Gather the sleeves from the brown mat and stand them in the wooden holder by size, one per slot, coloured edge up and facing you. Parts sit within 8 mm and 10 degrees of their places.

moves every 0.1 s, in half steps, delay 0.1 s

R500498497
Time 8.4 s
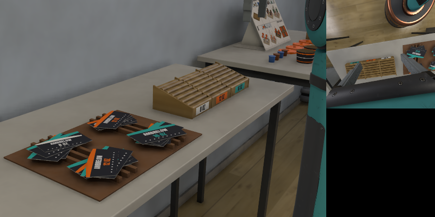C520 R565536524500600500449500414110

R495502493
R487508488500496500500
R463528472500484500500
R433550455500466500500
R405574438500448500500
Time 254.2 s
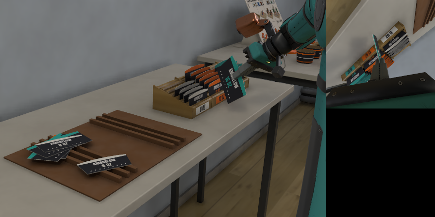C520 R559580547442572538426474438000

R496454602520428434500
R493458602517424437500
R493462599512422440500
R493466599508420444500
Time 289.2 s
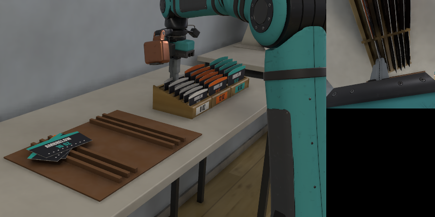C520 R513589552500600500582500443003

hold
hold
hold
R501484499
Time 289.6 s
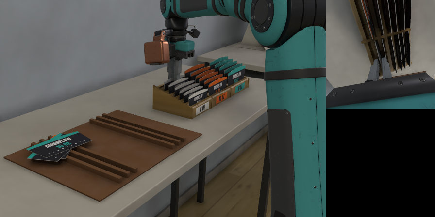C520 R513589552500600500582500443010

R498472493
R483454474
R462448449
R434460418500502500500
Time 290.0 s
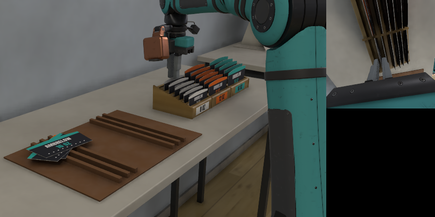C520 R512585550500600500582500443010

R415480392500504500500
R400500375500506500500
R398510368500506500514
R397516367500506500500
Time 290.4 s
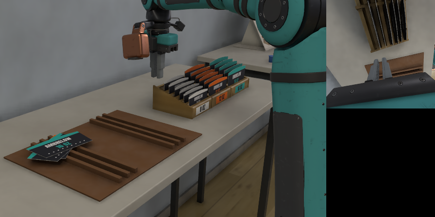C520 R495582531500600501581500441016

R397520367499506501525
R395522369
R395526369499504501515
R395528369499504501500
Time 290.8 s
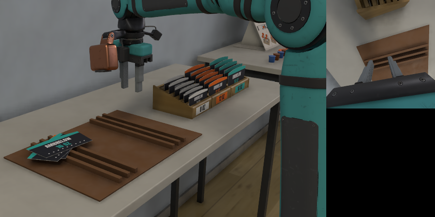C520 R480585512500600501579500439051

R397528370499504501515
R397530370499504501500
R398532368499506501509
R400536373
